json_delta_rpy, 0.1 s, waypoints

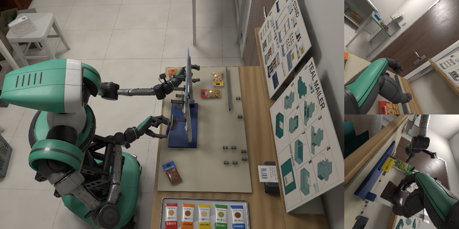R 478 35 921, 98 -13 -18, 15 99 8, 51, tips 15 11 124, 24 78 126, 6 78 126, -10 42 56, -22 41 51. L 624 365 940, 100 1 0, 1 -100 -2, 65, tips 15 -6 124, 24 -86 125, 6 -87 125, -10 -41 66, -21 -39 59. Base. Camera 627 -689 2079, -9 57 -82, 100 5 -7

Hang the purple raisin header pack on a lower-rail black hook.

{"right": {"position": {"x": 4.3, "y": 15.2, "z": 0.0}, "rotation": {"roll": -2.1, "pitch": -3.9, "yaw": 3.2}, "grip": 0.39, "thumb": {"thumb_x": 0.7, "thumb_y": 11.9, "thumb_z": -1.2}, "index": {"index_x": -1.2, "index_y": -5.7, "index_z": -1.2}, "middle": {"middle_x": -0.2, "middle_y": -6.7, "middle_z": -1.3}, "ring": {"ring_x": -0.1, "ring_y": 0.1, "ring_z": -0.4}, "little": {"little_x": 0.7, "little_y": -0.8, "little_z": 0.8}}, "left": {"position": {"x": -0.9, "y": -0.7, "z": -0.4}, "thumb": {"thumb_x": 0.3, "thumb_y": -0.5, "thumb_z": 0.0}, "index": {"index_x": 0.0, "index_y": -0.2, "index_z": 0.0}, "middle": {"middle_x": -0.1, "middle_y": 0.3, "middle_z": 0.9}, "ring": {"ring_x": 0.0, "ring_y": 0.2, "ring_z": -0.9}, "little": {"little_x": 0.4, "little_y": -0.1, "little_z": 0.1}}, "base": {"forward": 0.4, "left": 0.0, "turn_left": 0.0}}
